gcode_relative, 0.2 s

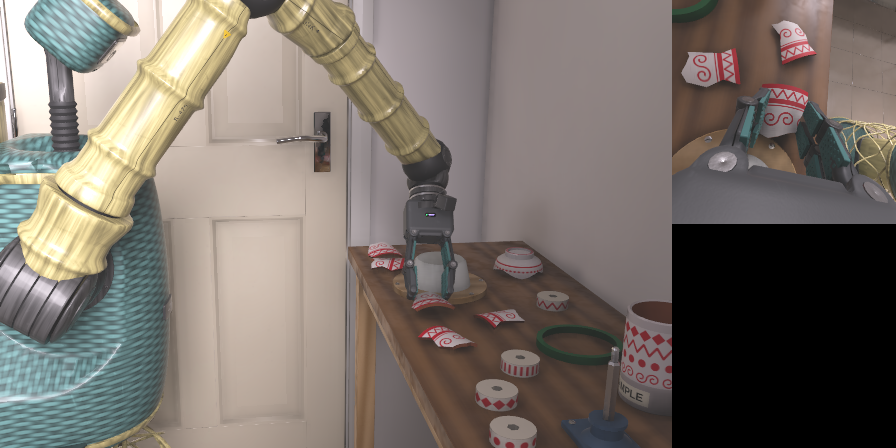R 647 -45 41, -3 -57 -82, -100 1 3, 46. Camera 458 -1226 459, 3 97 -25, 100 -3 0

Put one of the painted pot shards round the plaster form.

G91 G1 X-2.4 Y7.2 Z19.5 A1.0 B4.3 C10.5 S37.6
